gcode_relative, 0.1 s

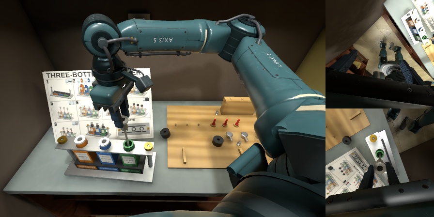R 398 -126 258, 1 0 -100, -66 75 -1, 30. L 331 253 542, 0 0 -100, 0 -100 0, 110. Base. Head -35 41. Camera 98 -48 549, 61 -43 -66, -58 -82 0

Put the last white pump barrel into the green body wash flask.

T1 G91 G1 X-0.3 Y0.0 Z-18.6 A0.0 B0.0 C0.0 S24.7
